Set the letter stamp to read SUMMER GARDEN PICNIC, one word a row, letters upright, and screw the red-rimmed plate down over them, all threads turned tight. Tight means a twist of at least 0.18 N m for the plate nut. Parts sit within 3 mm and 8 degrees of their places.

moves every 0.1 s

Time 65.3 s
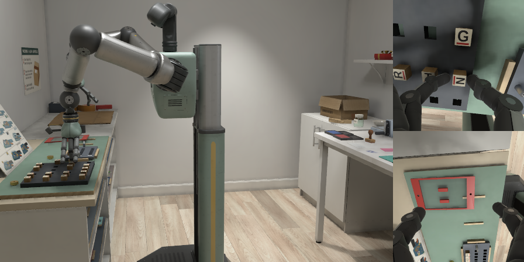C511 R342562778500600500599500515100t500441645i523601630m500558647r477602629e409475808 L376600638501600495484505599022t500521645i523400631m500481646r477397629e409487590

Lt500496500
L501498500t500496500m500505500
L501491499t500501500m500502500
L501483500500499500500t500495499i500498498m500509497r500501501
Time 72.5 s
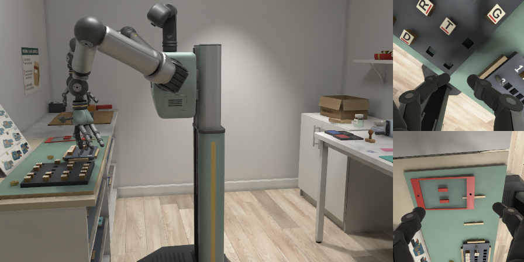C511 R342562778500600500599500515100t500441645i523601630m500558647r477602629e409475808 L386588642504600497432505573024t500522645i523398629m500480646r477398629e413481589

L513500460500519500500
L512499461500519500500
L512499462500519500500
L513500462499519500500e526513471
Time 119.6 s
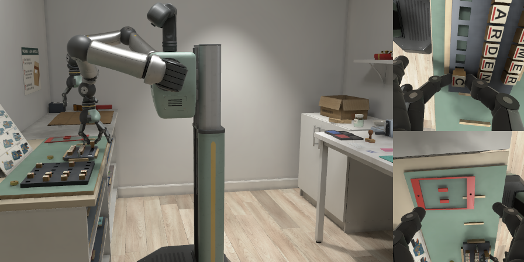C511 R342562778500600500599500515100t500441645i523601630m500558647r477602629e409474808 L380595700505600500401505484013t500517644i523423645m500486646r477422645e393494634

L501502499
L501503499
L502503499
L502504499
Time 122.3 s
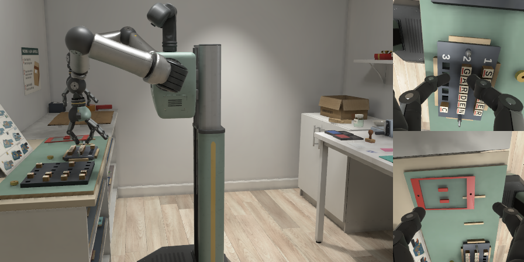C511 R342562778500600500599500515100t500441645i523601630m500558647r477602629e409475808 L377588667504600501401504484024t500522645i523400631m500480647r477400632e401488604

L497500446500500499500e520499462
L497499446
L497499447r500499499
L497499447
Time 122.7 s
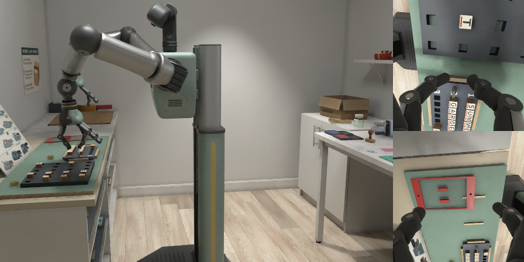C511 R342562778500600500599500515100t500441645i523601630m500558647r477602629e409475808 L375588644505600501401505484025t500522645i523398630m500480647r477398630e411488587

L497499448
L497499447e522501476
L497500447e522501478
L496499448e521503480
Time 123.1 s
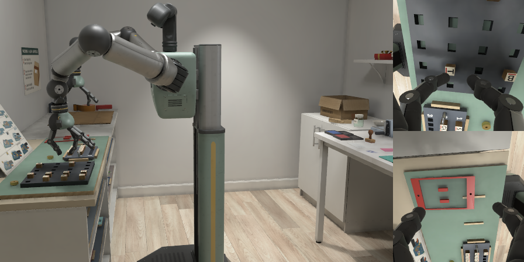C511 R342562778500600500599500515100t500441645i523601630m500558647r477602629e409475808 L373588621505600501401505484025t500522645i523398630m500480647r477397629e421488575

L496499447e519505482
L497499448e518503485
L497500448
L497501451
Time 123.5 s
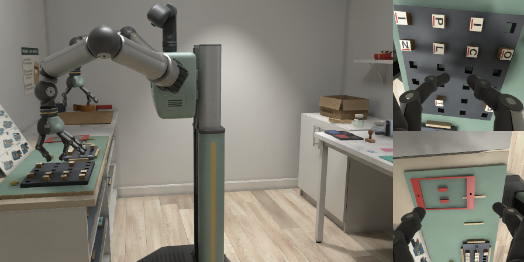C511 R342562778500600500599500515100t500441645i523601630m500558647r477602629e409475808 L371588598505600501401505484025t500522645i523398630m500480647r477397629e430490568

L497506457
L498512464
L499517477
L500520488
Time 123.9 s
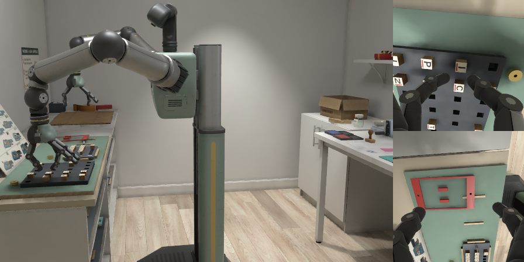C511 R342562778500600500599500515100t500441645i523601630m500558647r477602629e409475808 L370593582505600501401505484025t500522645i523398630m500480647r477397629e433494564

L501518496
L501514499e496513498
L501507501
hold
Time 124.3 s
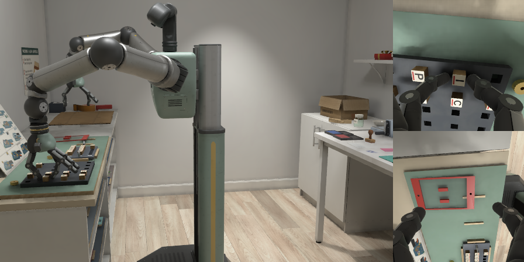C511 R342562778500600500599500515100t500441645i523601630m500558647r477602629e409474808 L370600581505600501401505484025t500522645i523398630m500480647r477397629e432499563

hold
hold
hold
L501500500t500499500m500502500
L501501500t500495500m500506500
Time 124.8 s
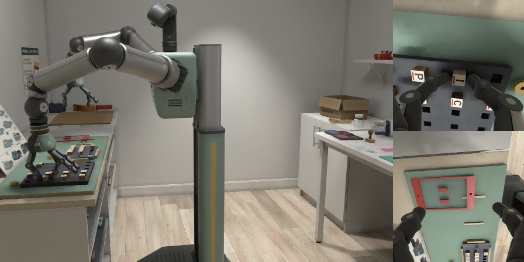C511 R342562778500600500599500515100t500441645i523601630m500558647r477602629e409475808 L370600581505600500401505484023t500521645i523398630m500480647r477397629e432499563

hold
L501498500m500506500
L501491500m500503499
L501482502t500495498i500501501m500510496r500502502
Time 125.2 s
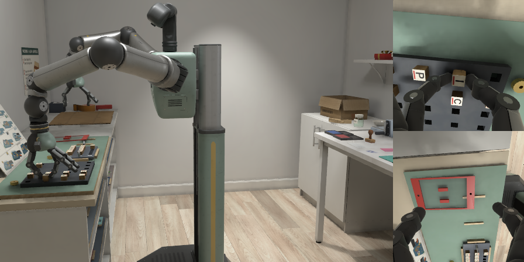C511 R342562778500600500599500515100t500441645i523601630m500558647r477602629e409475808 L370598581505600501401505484016t500518645i523398630m500484647r477397629e432498563

L501472508t500489496i500504504m500518492r500506505
L502468518t500484493i500506505m500524488
L504474534i500507506m500523489r500506505
L506485547i500506505r500506505
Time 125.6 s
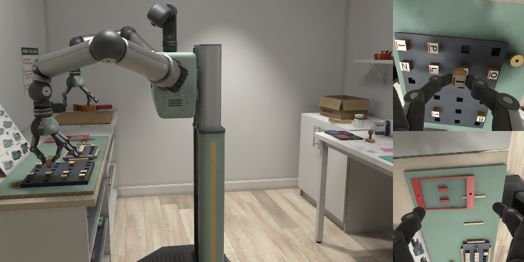C511 R342562778500600500599500515100t500441645i523601630m500558647r477602629e409475808 L371587592504600501401504484013t500517644i523404635m500486646r477404634e433493564

L506494554i500506505r500506505e482492515
L506498555t500485494i500506504r500507505e478494518
L506499556e477495519
L506500555i500503502e476496521
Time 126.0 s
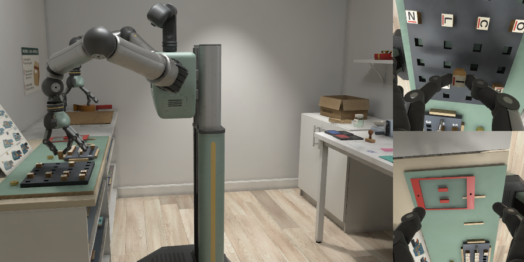C511 R342562778500600500599500515100t500441645i523601630m500558647r477602629e409475808 L373586616505600500401505484013t500517644i523410639m500486646r477411640e425490571

L506500555i500505503r500503502e474496524
L506500555r500504502
L506499554
L506500554i500503501
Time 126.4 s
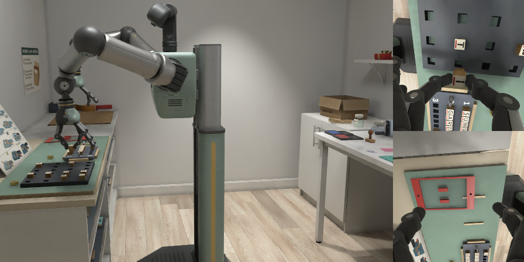C511 R342562778500600500599500515100t500441645i523601630m500558647r477602629e409474808 L376586640505600500401505484013t500517644i523415642m500486646r477415642e414489583

L506499555i500503501r500504502
L507499555e476498538
L506499554i500504502r500504502e478497541
L506499554i500505502r500503501
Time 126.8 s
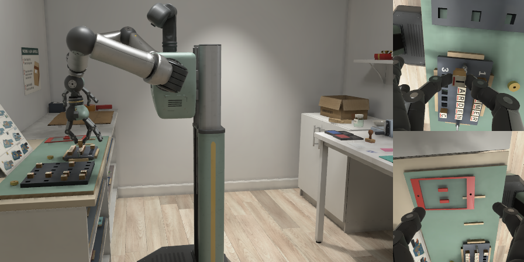C511 R342562778500600500599500515100t500441645i523601630m500558647r477602629e409475808 L378586665505600500401505484013t500517644i523419644m500486646r477419644e404488599

L506500554
L506501551r500503501
L505502547
L505505541
